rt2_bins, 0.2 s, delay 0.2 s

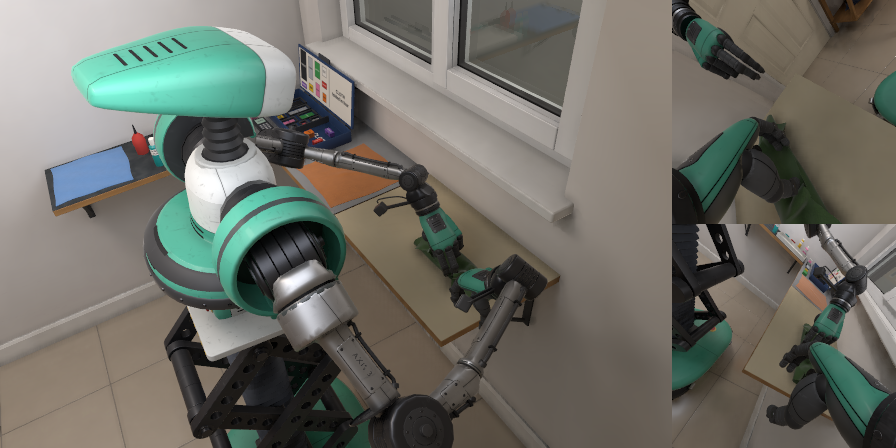R 388 -228 89, 1 0 -100, 4 100 0, 59, tips 15 10 124, 24 84 125, 7 84 125, -10 40 66, -21 39 59. L 463 -28 31, 21 0 -98, 13 99 2, 49, tips 15 -15 124, 24 -79 125, 6 -79 125, -10 -40 66, -22 -39 60. Base. Camera -101 -771 956, 29 71 -65, 88 -45 -10

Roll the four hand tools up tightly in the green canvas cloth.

0 128 128 128 128 128 128 97 128 128 128 128 128 128 128 128 128 128 128 128 128 128 128 130 128 128 128 128 128 124 128 128 128 128 128 128 128 128 128 128 128 128 128 128 128 128 128 128
